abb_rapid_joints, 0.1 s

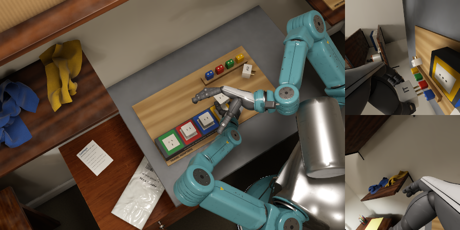R joints 137 13 -74 114 -123 80 -19, 422 126 1326, 35 89 -30, 93 -36 1, 96, tips 15 -12 123, 21 106 124, 4 106 125. L joints 129 17 -128 125 -12 -33 61, 471 -77 996, 79 -33 -51, 34 94 -8, 38, tips 15 -20 124, 21 -73 125, 5 -73 125. Torso joints 243. Base. Camera 214 528 2421, 25 -29 -92, -83 -56 -4
T_ROB_R: MoveAbsJ [136.8,13.1,-73.6,113.9,-122.6,79.5,-19.2], vmax, fine, tool0;
T_ROB_R: g_MoveTo 96.0;
T_ROB_R: Set_thumb [15.0,-12.0,123.1];
T_ROB_R: Set_index [21.2,105.6,124.3];
T_ROB_R: Set_middle [4.0,106.3,125.3];
T_ROB_L: MoveAbsJ [129.0,17.3,-127.8,125.0,-12.2,-32.6,61.1], vmax, fine, tool0;
T_ROB_L: g_MoveTo 38.2;
T_ROB_L: Set_thumb [15.1,-19.9,124.3];
T_ROB_L: Set_index [20.8,-72.8,125.2];
T_ROB_L: Set_middle [4.7,-73.5,125.4];
Set_torso [243.2];
Set_base [0.0,0.0,0.0];

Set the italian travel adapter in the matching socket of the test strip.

T_ROB_L: MoveAbsJ [126.8,17.2,-130.0,126.2,-15.8,-32.0,57.5], vmax, fine, tool0;
T_ROB_L: g_MoveTo 23.7;
T_ROB_L: Set_thumb [17.4,-44.9,117.4];
T_ROB_L: Set_index [20.0,-55.4,120.4];
T_ROB_L: Set_middle [4.3,-63.6,122.1];
Set_base [-0.1,-0.2,0.0];
